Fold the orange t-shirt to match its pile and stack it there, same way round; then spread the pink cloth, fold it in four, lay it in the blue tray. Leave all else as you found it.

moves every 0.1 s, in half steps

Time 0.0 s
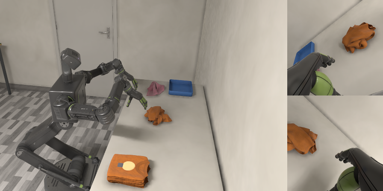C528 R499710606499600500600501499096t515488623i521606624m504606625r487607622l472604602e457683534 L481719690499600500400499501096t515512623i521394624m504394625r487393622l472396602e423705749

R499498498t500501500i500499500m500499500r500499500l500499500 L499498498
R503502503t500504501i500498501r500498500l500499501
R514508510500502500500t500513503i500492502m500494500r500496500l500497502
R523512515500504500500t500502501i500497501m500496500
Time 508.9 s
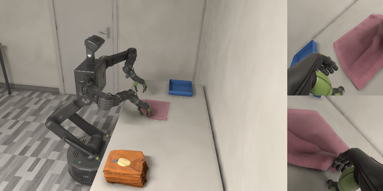C528 R514757653507600501599493514032t515523624i521570625m504570625r487571622l472573610e450691584 L505740722507600499401507514043t515482624i521424625m504424625r488424622l472422609e482683802

hold
hold
hold
R498500500
R498502500
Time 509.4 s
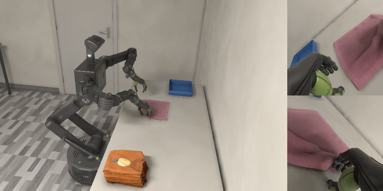C528 R514757653507600500599493514032t515523624i521570625m504570625r487571622l472573610e450691584 L505740722507600499401507514043t515482624i521424625m504424625r488424622l472422609e482683802

R498502500
R500502500
hold
R498502500
Ri500500501
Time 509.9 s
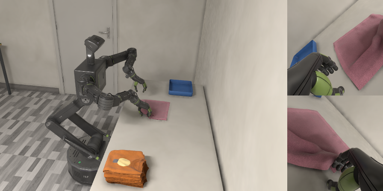C528 R515757653507600500599493514032t515523624i521570625m504570625r487571622l472573610e450692584 L505740722507600499401507514043t515482624i521424625m504424625r488424622l472422609e482683802

R498502500
Rt500502500r500495500l500495500
R498504500t500508499i500497499m500498500r500494500l500494500
Rt500501500m500500501r500494500l500494500
Rt500506499i500494499m500498500
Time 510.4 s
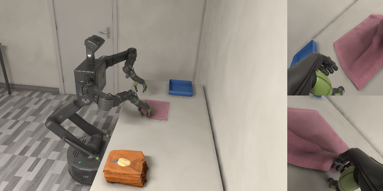C528 R515758653508600500599492514026t515527624i521567625m504569625r487565622l472567610e451692584 L505740722507600499401507514043t515482624i521424625m504424625r488424622l472422609e482683802

R498502500t500501500i500499500m501500500
R498502500t501507499i500497500m500498500
R498502500t501510498i500496499m500497500r500499500l500499500
R498504500t501513496i500493498m500496499
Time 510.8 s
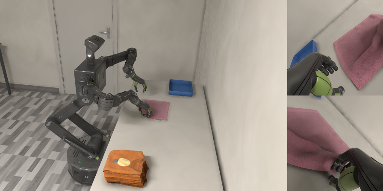C528 R515758653508600500599492514013t516536622i521563624m504566625r487564622l472566610e451692584 L505740722507600499401507514043t515482624i521424625m504424625r488424622l472422609e482683802

Rt500510497m500496499r500498500l500498500
Rt499490503i500504502m500500501r500503500l500503500
Rt499490504i500505502m500502502r500498500l500498500
R498504500t500497502i500502501m500501501
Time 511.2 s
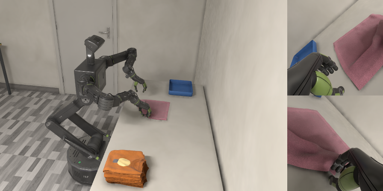C528 R515758653508600500599492514014t515534623i521562625m504564625r487564622l472566610e451692584 L505740722507600499401507514043t515482624i521424625m504424625r488424622l472422609e482683802

Rt500499500i500501500r500495500l500496500
Rt500505499i500497500m500498500l501497500
R498504500t501509497i500495499m500497499
Rt501513496i500493498m500497499
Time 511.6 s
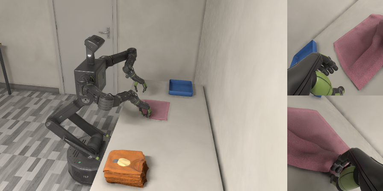C528 R515758653508600500599492514005t516540622i521560624m504562624r487559622l473561610e451692584 L505740722507600499401507514043t515482624i521424625m504424625r488424622l472422609e482683802

Rt501511496i500494498m500497499r500499500
Rt500506498l500499500
R496504501t499490504i500504502m500503502
Rt499496502i500501501m500501501r500499500
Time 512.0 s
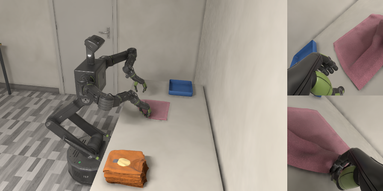C528 R515758653508600500599492514000t516544621i521557624m504561624r487559622l473560610e451692584 L505740722507600499401507514043t515482624i521424625m504424625r488424622l472422609e482683802

Rt500504499i500497499m500499500l500499500
R498504500t499492502i500503501m500500501r500503500l500503500
Rt500494502m500502501r500499500l500499500
Rt500500501i500501501m500501501
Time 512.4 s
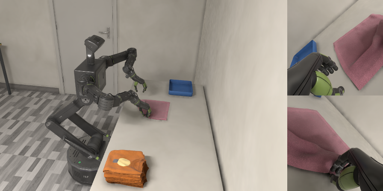C528 R515758653508600500599492514005t515538623i521558624m504560624r487559622l473561610e451692584 L505740722507600499401507514043t515482624i521424625m504424625r488424622l472422609e482683802

Rt501511497i500497499m500499500
Rt502513495i500495498m500498499
R498504500t501509497i500495499m500498500r500499500l500499500
Rt501506498i500495499m500498500
R498504500
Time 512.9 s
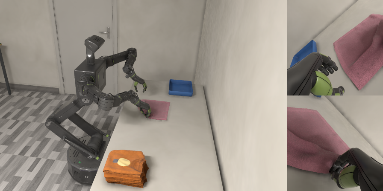C528 R515758653508600500599492514000t515547621i521556624m504558624r487556622l473558610e451692584 L505740722507600499401507514043t515482624i521424625m504424625r488424622l472422609e482683802

Rt501507497m500498500r500498500l500498500
Ri499495498
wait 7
R494496499500502502500
R492488497500504502500
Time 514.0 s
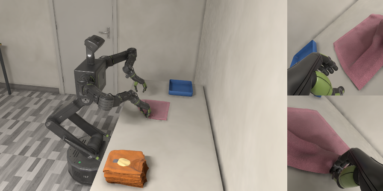C528 R515758653507600501599493514000t515548621i520556624m504557624r487555622l473557610e451692584 L505740722507600499401507514043t515482624i521424625m504424625r488424622l472422609e482683802

R490482497500504502500
R488478498500504502500
R483480496500506502500
R486488498500506502500t501494504i501499502m500498502r500495500l500494500
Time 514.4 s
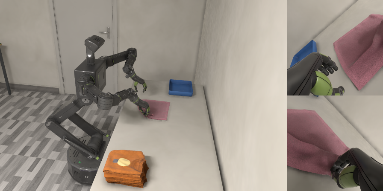C528 R513754652506600501599494510000t514548621i520556624m504557624r487555622l473557610e449691583 L505740722507600499401507514043t515482624i521424625m504424625r488424622l472422609e482683802

hold
R498498500t501497503i500496501m500497501r500494500l500494499
Rt500497501m500499500r500505500l500503500
Rt500494500i500501499m500502500r500508500l500508500
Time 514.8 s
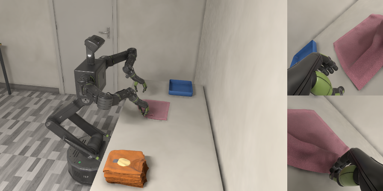C528 R512754652505600501599495509000t515542625i521555626m504554626r487549622l472550609e449690583 L505740722507600499401507514043t515482624i521424625m504424625r488424622l472422609e482683802

R498496502500498500500t500497500i500500499m500500499r500505500l500505500
Rt500494500i500506500m500505500r500506500l500505500
R500496500500498498500t500498500i500503500m500502500r500502500
R500496500500496498500t500494500i500506500m500506500r500506500l500507500
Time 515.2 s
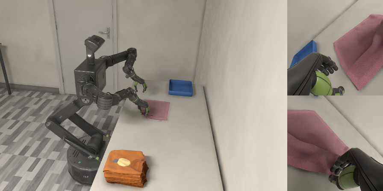C528 R512754652506600501599494510006t515536625i521558626m504558625r487558622l472559609e449690583 L505740722507600499401507514043t515482624i521424625m504424625r488424622l472422609e482683802

R500496502t500498500i500501500m500501500r500501500l500503500
R500496502500498500500t500494500i500506500m500506500r500506500l500507500
R500496502t500498500i500502500m500501500r500501500l500502500
R500496500500498500500t500493500i500507500m500506500r500507500l500507500
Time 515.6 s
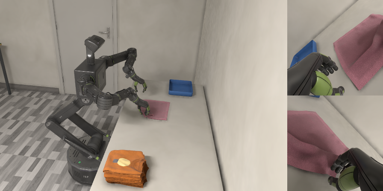C528 R512753653506600501599494512015t515532625i521562625m504562625r487562622l472565609e449690583 L505740722507600499401507514043t515482624i521424625m504424625r488424622l472422609e482683802

R500496500500496498500t500498500i500501500m500501500r500501500l500501500
R500496500t500493500i500506500m500507500r500507500l500506500
R498496502500498500500t500499500i500501500m500502500r500501500l500501500
R498494502500498500500t500494500i500507500m500507500r500507500l501507500
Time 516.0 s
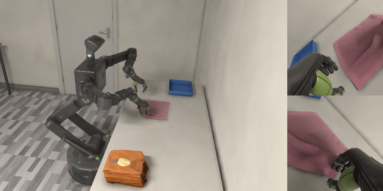C528 R513753653506600501599494514025t515527625i521567625m504567625r487568622l472569610e449690583 L505740722507600499401507514043t515482624i521424625m504424625r488424622l472422609e482683802

Rt500499500i500501500m500501500r500501500l501501500
R500496500500498500500t500493500i500507500m500506500r500507500l500507500
R500496502500496500500t500498500i500501500m500501500r500501500l500501500
Rt501493500i500507500m500507500r500507500l500507500
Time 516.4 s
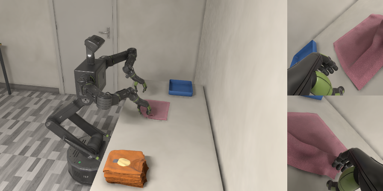C528 R513752653506600501599494516036t514521625i521572626m504572625r487573622l472575610e449690582 L505740722507600499401507514043t515482624i521424625m504424625r488424622l472422609e482683802

R498496500500498498500
hold
Rt500498500
R500498502
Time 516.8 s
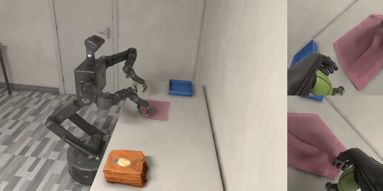C528 R513752653507600501598493517045t515517625i521577626m504577625r487578622l473580610e448690582 L505740722507600499401507514043t515482624i521424625m504424625r488424622l472422609e482683802

hold
R498498500
R496500501500498500500
R496502501
R494506499
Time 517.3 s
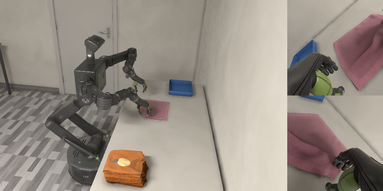C528 R513752653507600501598493518046t515516625i521577626m504577625r487578622l473580610e448690582 L505740722507600499401507514043t515482624i521424625m504424625r488424622l472422609e482683802

R492506499500498500500r500499500
R492506501
R494506499500498500500
R494508499
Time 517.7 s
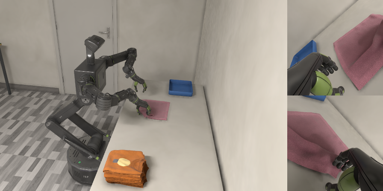C528 R512754653507600501598493519046t515516625i521577626m504577625r487577622l473580610e447691582 L505740722507600499401507514043t515482624i521424625m504424625r488424622l472422609e482683802

R492508499500498500500
R494506501
R494504501500498500500
hold
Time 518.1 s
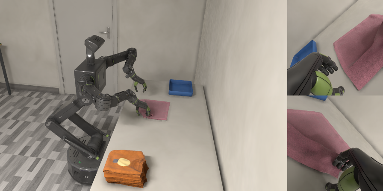C528 R511756653507600501598493520046t515516625i521577626m504578625r487577622l473580610e447692581 L505740722507600499401507514043t515482624i521424625m504424625r488424622l472422609e482683802

hold
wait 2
R498500500
R498502500
R498502500
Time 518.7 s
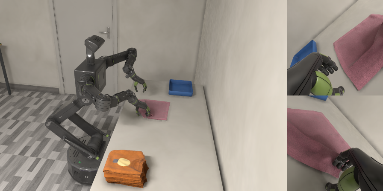C528 R510757653507600501598493521046t515516625i521577626m504577625r487577622l473580610e447692581 L505740722507600499401507514043t515482624i521424625m504424625r488424622l472422609e482683802

R500502500
R500502502
R498502502
Ri500499500
R498500500t500503500i500497500m500498500r500498500
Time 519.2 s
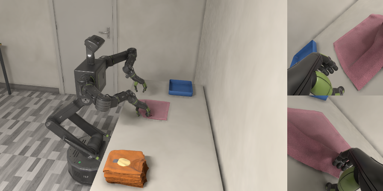C528 R511757653507600501598493520046t515516625i521577626m504577625r487577622l473580610e447693581 L505740722507600499401507514043t515482624i521424625m504424625r488424622l472422609e482683802

R500502500t500504500i500498500m500499500r500494500l500494500
Rt500502500i500498500m500499500r500498500l500498500
R500500500t500503499i500498500m500499500r500495500l500494500
R502500500t500501500r500498500l500500499
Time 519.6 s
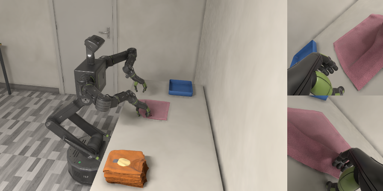C528 R511757653507600501598493521040t515520625i521575626m504576625r487573622l472576610e447693581 L505740722507600499401507514043t515482624i521424625m504424625r488424622l472422609e482683802

Rt500503500i500496500m500496500l500497499
R500500502t499500500i500499500m500501500r500498500l500497500
R500500502t500506499i500496499m500499500r500497500l500496500
R502500500t500505500i500494500m500496501r500496500l500496500
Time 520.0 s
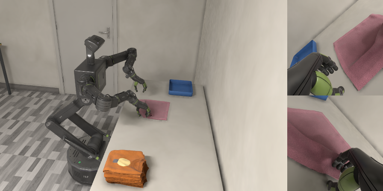C528 R511758653507600501598493521036t515521624i521572625m504573625r487570622l472572609e448693582 L505740722507600499401507514043t515482624i521424625m504424625r488424622l472422609e482683802

R502500500i500495500m500496501
Rt500503500i500496500m500496500r500497500l500497500
R500500500t500503500i500497500m500495500
R500500500t500501500i500499500m500499500r500496500l500496500
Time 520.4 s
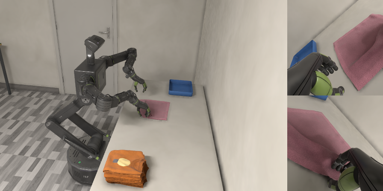C528 R512758653507600501598493521024t515527624i521566625m504568625r487566622l472568609e448693582 L505740722507600499401507514043t515482624i521424625m504424625r488424622l472422609e482683802

R500500502t500506499i500497500m500499500l500496500
R500500502t500504500i500495500m500495500r500496500l500496500
R500498500m500496500
R500500500t500502500i500495500m500496500r500496500l500497500
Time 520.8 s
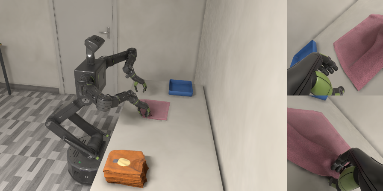C528 R513758653507600501598493521016t516532624i521562625m504564625r487561622l472564609e448693582 L505740722507600499401507514043t515482624i521424625m504424625r488424622l472422609e482683802

R502500500t499503500m500495500
R502500502t499504500i500496500r500496500l500496500
R500502502m500496500
R500502500t500502500m500499500r500496500l500495500
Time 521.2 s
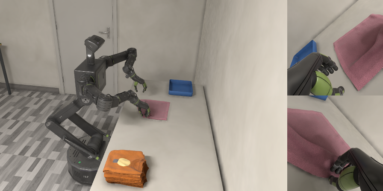C528 R513758654507600501598493521010t515534624i521558626m504560625r487558622l472560609e449693582 L505740722507600499401507514043t515482624i521424625m504424625r488424622l472422609e482683802

R500502500t501509497i500494498m500498499r500496500l500495500
R500502500t502515495i500491497m500496499r500496500
R500502500t502516494i500491496
Ri499492497m500497499
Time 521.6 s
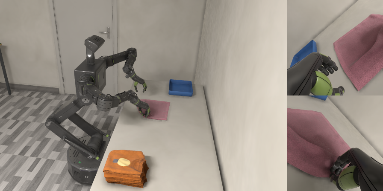C528 R514758654507600501598493521001t515540623i521555625m504557625r487553622l472555609e449693583 L505740722507600499401507514043t515482624i521424625m504424625r488424622l472422609e482683802

Rm500497499
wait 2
R496494499500502500500i500491497l500499500
R492484497500506500500m500497499
R487480496500508500500r500499500
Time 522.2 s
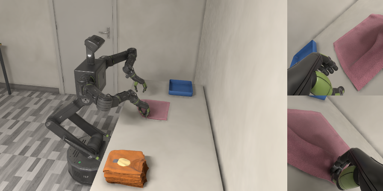C528 R513757653507600501598493519000t515543622i521555625m504556624r487552622l472554609e449692582 L505741722507600499401507514043t515482624i521424625m504424625r488424622l472422609e482683802

R485478496500510500500m500498499
R481482497500512502500
R481488497501512504500t500495504i500498501m500498502r500495500l501495500
Rr500499500l500497500
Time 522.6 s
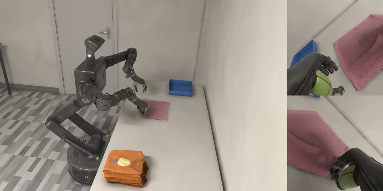C528 R510753652505600501599495510000t515544622i521554625m504554624r487550622l472553609e448691582 L505740722507600499401507514043t515482624i521424625m504424625r488424622l472422609e482683802

Rt500498502i500497500m500497501l501500500
Rt501502499i500497499m500499499
Rt501510497i499493498m500497499l500502500
Rt502514495i499491497m500497499e500496500 L498500500e502498500
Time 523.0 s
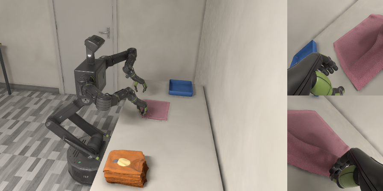C528 R509753652505600501599495510000t515541624i521552626m504551625r487550622l473552609e448691582 L505740722507600499401507514043t515482624i521424625m504424625r488424622l472422609e482683802

R498500500t501504499i499496499m500499500e502492502 Le504494497
Re502490502 Le504490497
Re502488502 Le504488497
Re504486501 Le506488499
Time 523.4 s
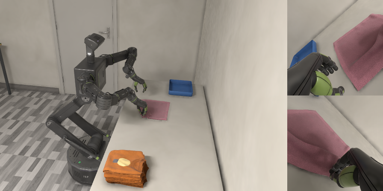C528 R509753652505600501599495510000t514542624i521552626m504551625r487550622l472553609e448689582 L505741722507600499401507514043t515482624i521424625m504424625r488424622l472422609e483681802

Rt501503499i500497499e505482503 Le506484497
Re505482503 Le505484495
Re505484503 Le505486495
Re505482503 Le506484497
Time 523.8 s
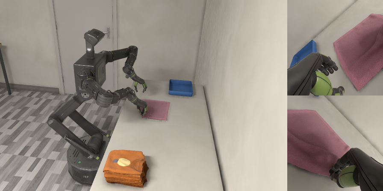C528 R509753652505600501599495510000t514542624i521552626m504551625r487550622l472553609e449685583 L505741722507600499401507514043t515482624i521424625m504424625r488424622l472422609e484677801

Re505482505 Le503484495
R498498500e503486504 Le504488497
Re503488504 L498498500e502490498
R500496500e503488504 Le502492498
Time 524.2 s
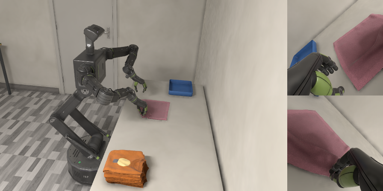C528 R509753652505600501599495510000t514542624i521552626m504551625r487550622l472553609e450682583 L505741722507600499401507514043t515482624i521424625m504424625r488424622l472422609e485674800

Ri500497499e502492502
hold
hold
hold
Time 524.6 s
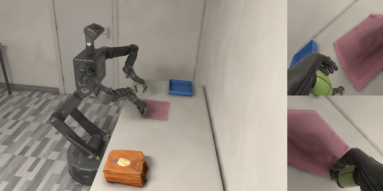C528 R509753652505600501599495510000t514542624i521551626m504551625r487550622l472553609e450681584 L505741722507600499401507514043t515482624i521424625m504424625r488424622l472422609e485674800

hold
hold
Rt501502499i500498499r500501500
R498496498t500499499i500501499m500502500r500503500l500503500
R496496499500500502500t500494500i500506500m500506500r500507500l500507500
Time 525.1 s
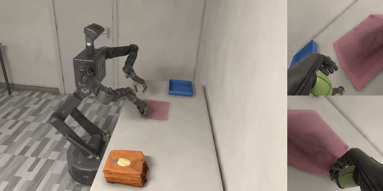C528 R509753652505600501599495510000t514541624i522552626m504551625r487552622l472553609e450680584 L505741722507600499401507514043t515482624i521424625m504424625r488424622l472422609e485674800

R496498499t500493500i500510501m500507500r500507500
R498498498t500491501i500510500m500509500r500508500l500507500
R498498498498500502500t501494501i499505500r500506500l500506500
Rt501493500i499505499m500507500r500508500l500508500
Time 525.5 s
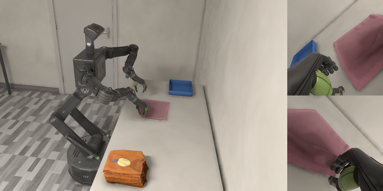C528 R509753652503600501599497510013t514533624i521562626m504561625r487561622l472562609e450680583 L505741722507600499401507514043t515482624i521424625m504424625r488424622l472422609e485674800

R498498498i500504499m500506500l500507500
R498498498500500502500t500494500i500506500m500506501r500506500l500506500
Rt500495500i500506500m500505500r500505500l500505500
R496500501t500495500m500504500r500504500l500504500
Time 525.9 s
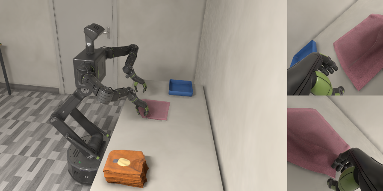C528 R509753651502600501600498510028t515525624i521569625m504569625r487569622l472571609e450680583 L505741722507600499401507514043t515482624i521424625m504424625r488424622l472422609e485674800

R496502501t500495500i500504500m500504500r500504500l500504500
R496504499
R498506498t500496500i500504500m500504500r500504500l500504500
R498506500
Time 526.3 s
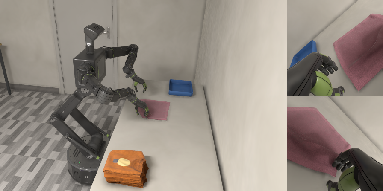C528 R508754651502600501600498510036t515521624i521572625m504572625r487573622l472575609e449680583 L505741722507600499401507514043t515482624i521424625m504424625r488424622l472422609e485674800

R498506500t500497500i500503500m500503500r500503500l500503500
R496506501
R496504501
R498502500
